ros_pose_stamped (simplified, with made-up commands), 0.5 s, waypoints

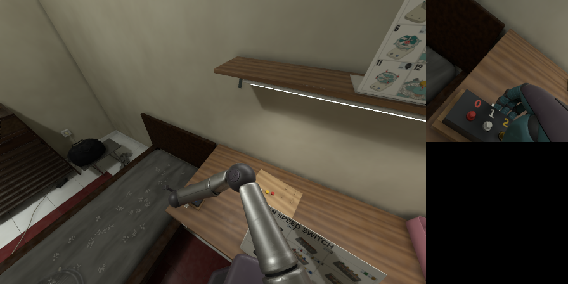R 290 537 42, 0 7 -100, 100 5 0, 51, tips 15 14 124, 21 80 125, 4 80 125, -12 80 122, -28 76 109. Base. Camera 12 200 896, 62 38 -69, 52 -85 0
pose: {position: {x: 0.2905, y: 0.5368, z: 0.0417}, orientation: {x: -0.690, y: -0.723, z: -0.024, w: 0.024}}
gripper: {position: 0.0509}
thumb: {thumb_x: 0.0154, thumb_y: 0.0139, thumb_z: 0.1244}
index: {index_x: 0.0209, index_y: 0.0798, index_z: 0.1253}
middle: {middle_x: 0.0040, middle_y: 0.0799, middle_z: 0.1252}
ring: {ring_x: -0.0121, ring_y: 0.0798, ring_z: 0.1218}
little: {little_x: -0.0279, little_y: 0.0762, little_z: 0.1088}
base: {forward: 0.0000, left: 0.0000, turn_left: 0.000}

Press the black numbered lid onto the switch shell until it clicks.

pose: {position: {x: 0.2902, y: 0.5361, z: 0.0397}, orientation: {x: -0.690, y: -0.723, z: -0.023, w: 0.024}}
gripper: {position: 0.0689}
thumb: {thumb_x: 0.0155, thumb_y: 0.0048, thumb_z: 0.1244}
index: {index_x: 0.0211, index_y: 0.0878, index_z: 0.1253}
middle: {middle_x: 0.0040, middle_y: 0.0879, middle_z: 0.1251}
ring: {ring_x: -0.0121, ring_y: 0.0877, ring_z: 0.1219}
little: {little_x: -0.0270, little_y: 0.0880, little_z: 0.1099}
